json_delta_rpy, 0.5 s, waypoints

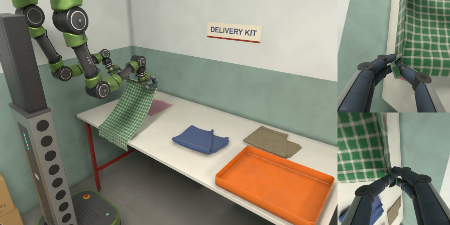R 644 -174 1105, 79 1 -62, 62 0 79, 0, tips 0 -4 144, 12 5 146, -12 3 147. L 644 110 1106, 66 -54 -52, -62 0 -79, 0, tips 0 3 145, 12 -4 147, -12 -4 147. Base. Camera -550 -1393 1704, 67 61 -43, 67 -75 -2

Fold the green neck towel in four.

{"right": {"position": {"x": 4.7, "y": -0.3, "z": -0.8}, "thumb": {"thumb_x": 0.0, "thumb_y": 25.5, "thumb_z": -16.5}, "index": {"index_x": 0.0, "index_y": -21.1, "index_z": -11.2}, "middle": {"middle_x": 0.0, "middle_y": -22.3, "middle_z": -12.2}}, "left": {"position": {"x": 3.9, "y": 0.3, "z": -0.8}, "thumb": {"thumb_x": 0.0, "thumb_y": -26.7, "thumb_z": -17.2}, "index": {"index_x": 0.0, "index_y": 22.9, "index_z": -13.1}, "middle": {"middle_x": 0.0, "middle_y": 22.5, "middle_z": -12.6}}, "base": {"forward": 0.2, "left": 0.0, "turn_left": 0.0}}
